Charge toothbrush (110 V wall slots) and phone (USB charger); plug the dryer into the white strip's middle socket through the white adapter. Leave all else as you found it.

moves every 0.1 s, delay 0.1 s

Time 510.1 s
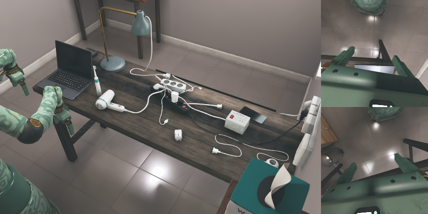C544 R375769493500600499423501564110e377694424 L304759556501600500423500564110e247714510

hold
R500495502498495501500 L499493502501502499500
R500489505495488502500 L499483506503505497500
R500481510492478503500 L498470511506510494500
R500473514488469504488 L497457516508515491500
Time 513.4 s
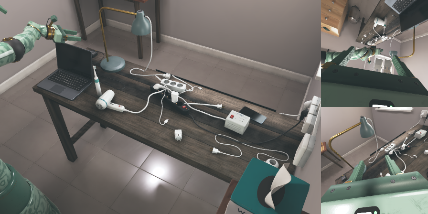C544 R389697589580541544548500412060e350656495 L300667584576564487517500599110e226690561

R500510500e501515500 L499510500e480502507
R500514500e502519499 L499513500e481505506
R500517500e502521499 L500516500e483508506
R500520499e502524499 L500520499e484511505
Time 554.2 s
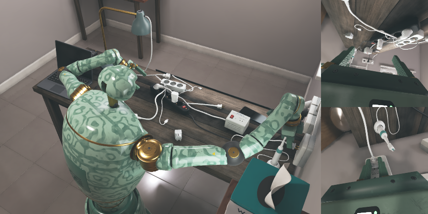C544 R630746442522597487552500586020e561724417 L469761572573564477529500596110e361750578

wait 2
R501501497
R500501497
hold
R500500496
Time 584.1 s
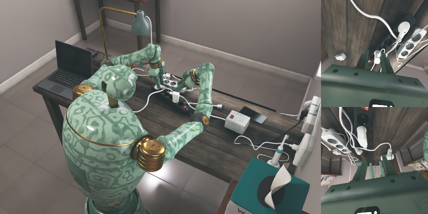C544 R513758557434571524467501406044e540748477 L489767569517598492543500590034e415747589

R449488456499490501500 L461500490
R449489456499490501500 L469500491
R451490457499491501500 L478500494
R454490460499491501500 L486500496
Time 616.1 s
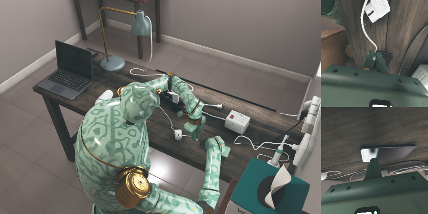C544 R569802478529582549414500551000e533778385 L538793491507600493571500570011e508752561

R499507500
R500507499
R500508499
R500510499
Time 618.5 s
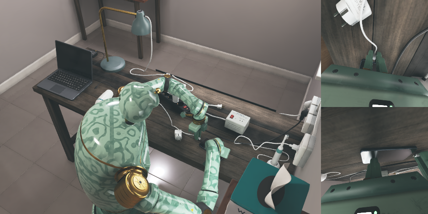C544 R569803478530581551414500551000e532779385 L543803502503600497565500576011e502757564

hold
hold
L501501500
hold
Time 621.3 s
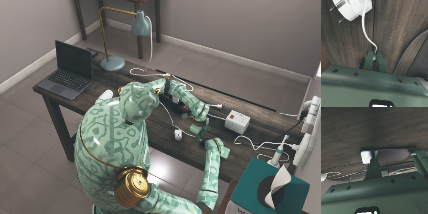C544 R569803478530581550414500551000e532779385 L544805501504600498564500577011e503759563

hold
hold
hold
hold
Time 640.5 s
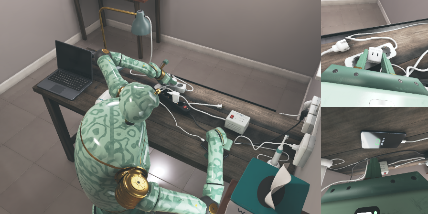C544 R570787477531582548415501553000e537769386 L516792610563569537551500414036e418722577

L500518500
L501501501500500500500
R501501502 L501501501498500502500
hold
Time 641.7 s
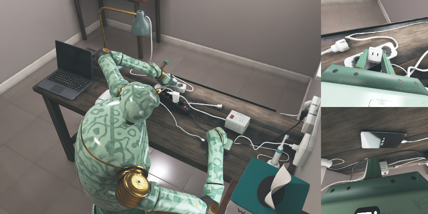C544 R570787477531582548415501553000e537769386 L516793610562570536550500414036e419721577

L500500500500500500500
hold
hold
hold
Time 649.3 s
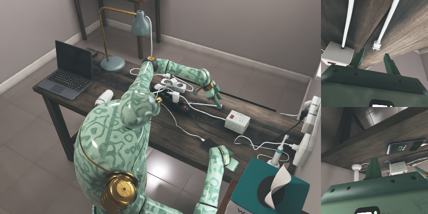C544 R574787449540582541428501569000e523770367 L582795562556582488522500598056e480737579

hold
hold
L497508502500501500496
L494516504500501500483
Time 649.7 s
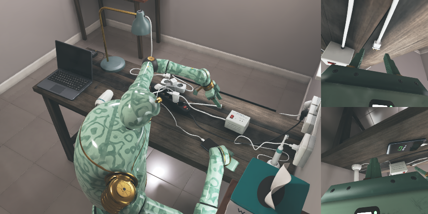C544 R574787449540582541428501569000e523770367 L582795562556582487522500598053e480737579

L495517504
L498513502
L499507500
hold
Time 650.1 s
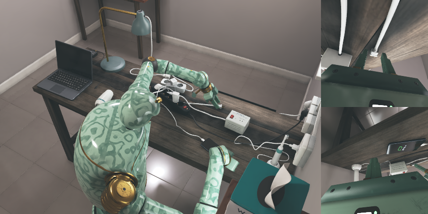C544 R574787449540582541428501569000e523770367 L580802563556582487523500597039e480738579

hold
hold
L500500500
hold
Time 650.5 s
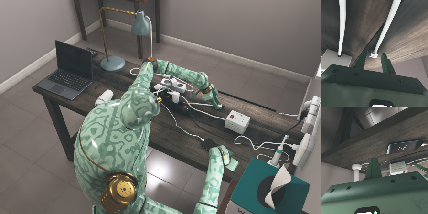C544 R574787449540582541428501569000e523770367 L580802563556582487523500597039e480738579

L500502500
L501503500
L501505500
L500505499
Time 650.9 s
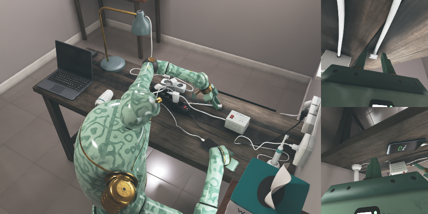C544 R574787449540582541428501569000e523770367 L580804563556582487523500597039e480740579

L499505500
L500499500
hold
hold
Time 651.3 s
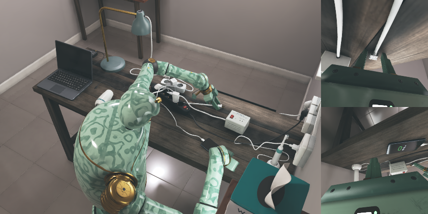C544 R574787449540582541428501569000e523770367 L581804563556582487523500597039e480740579

hold
hold
L499500500
hold
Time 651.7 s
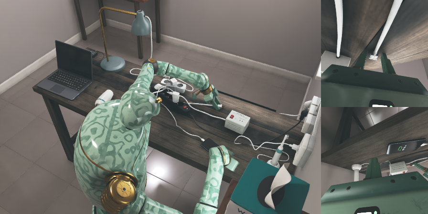C544 R574787449540582541428501569000e523770367 L581804563556582487523500597039e480740579

hold
L499499499500500500461
hold
hold
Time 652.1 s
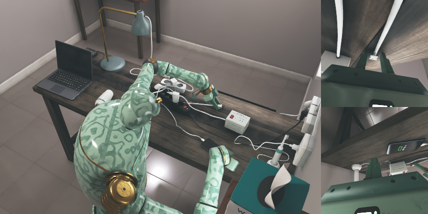C544 R574787449540582541428501569000e523770367 L580804563556582487523500597020e480740579

hold
hold
hold
L498490500500503501500
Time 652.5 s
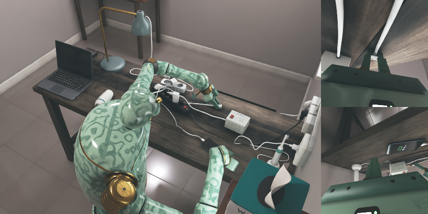C544 R574787449540582541428501569000e523770367 L580804563556582487523500597020e480740579

L495481499501508502500
L491475499502515504500
L488475498503521506500
L486479498504526508500
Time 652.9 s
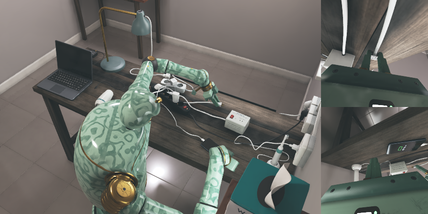C544 R574787449540582541428501569000e523770367 L578796563550584481537499593020e480735579

L485483497506530508500
L484486497507531508500
L483487498508531508500
L483488499509531508500
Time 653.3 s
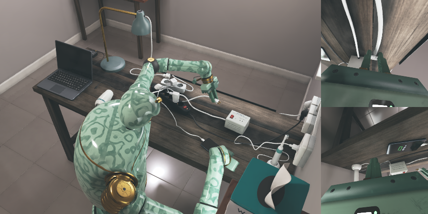C544 R574787449540582541428501569000e523770367 L572789562531591472572497570020e483742578

L484489500510531507500
L484491500511531505500
L484493500512531504500
L484493500512531504500
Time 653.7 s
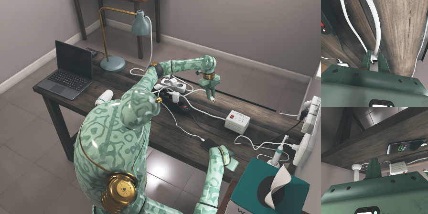C544 R574787449540582541428501569000e523770367 L566785561512596476595496531020e488746577

L485493501512530503500
L487493501511527502500
L488494501510523502500
L492496500507517502500
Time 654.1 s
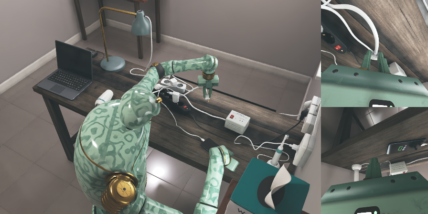C544 R574787449540582541428501569000e523770367 L561783562502599488600497494020e489746576

L495497500504511502500
L497499500502505501500
hold
hold
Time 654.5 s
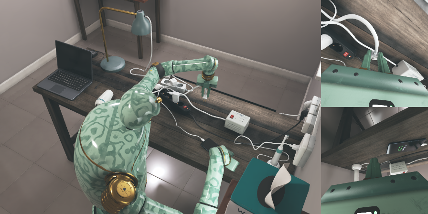C544 R574787449540582541428501569000e523770367 L558782562499600495597500476020e490745576

hold
B500500505
B500500519
B500500537
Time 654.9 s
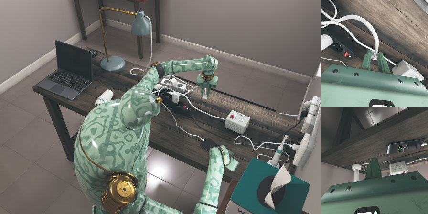C544 R574787451540582541427501568000e525770369 L557782563499600495597500477020e487745577

B500500550
L499499501 B500500556
B500500552
B500500539
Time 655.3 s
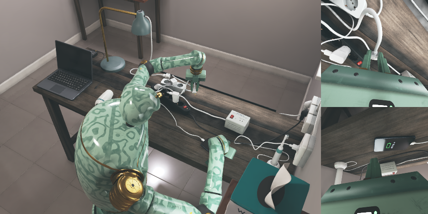C544 R572787471533582546418501557000e535770383 L539782580500600495600500492020e466745584

B500500521
hold
hold
hold
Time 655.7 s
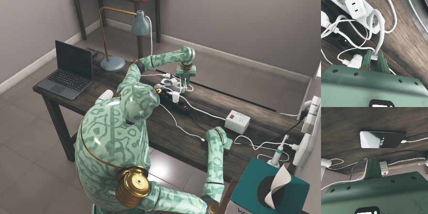C544 R570787478531582548415501553000e538770387 L531782585500600495600500497020e461745585

hold
L498498501502507499500
L496497501503515499500
L493496502505523498500
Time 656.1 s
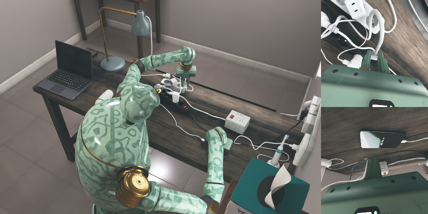C544 R570787478531582548415501553000e538770387 L531781585500600497600499490020e460745585

L492495503506527498500
L492495503506529497500
L492495503506530497500
L492494504507530496500
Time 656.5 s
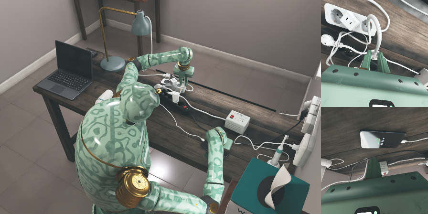C544 R570787478531582548415501553000e538770387 L528780586504600504588498453020e453739586

L493493504509529494500
L493492506511526489500
L492491509513522485500
L491491513514519481500
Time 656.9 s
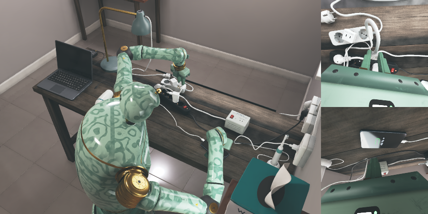C544 R570787478531582548415501553000e538770387 L526778588516598513566499425020e444720584

L491491513515515478500
L493492513515509476500
L494492513515504475500
L496494511513500477500
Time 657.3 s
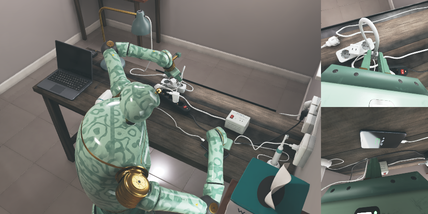C544 R570787478531582548415501553000e538770387 L522774595552581528547500412020e422710575

L497495509511497479500
L498496507508496484500
L499497504506497489500
hold
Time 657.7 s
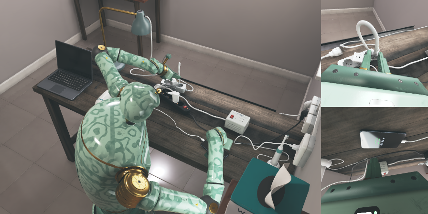C544 R570787478531582548415501553000e538770387 L521772598569560540550500413020e414716573

hold
hold
hold
hold
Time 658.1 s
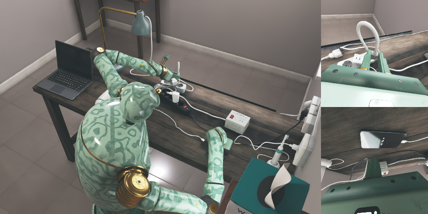C544 R570787478531582548415501553000e538770387 L522772598571558541550500414020e414717573

hold
hold
L499499501
hold
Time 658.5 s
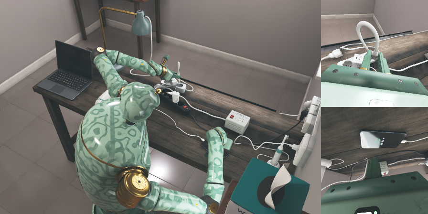C544 R570787478531582548415501553000e538770387 L522772598571558541550500414020e414717573

L499499500
hold
hold
L497502505501500498500
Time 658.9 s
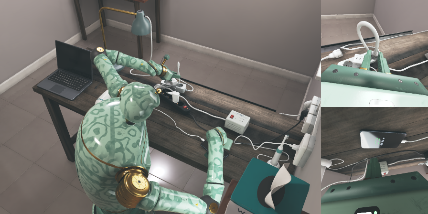C544 R570787478531582548415501553000e538770387 L521772598570558541550500414020e414717573

L493505511502500496500
L490508517503499495500
L488509520504499494500e486520495
L489510519504499494500
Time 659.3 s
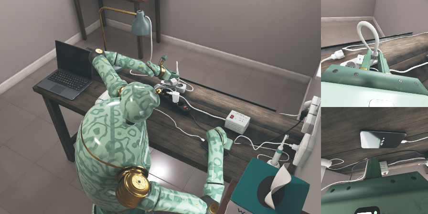C544 R570787478531582548415501553000e538770387 L519775604573553543551500414020e410722572

L491510515503499495500
L495509508
L498507503
L499504500
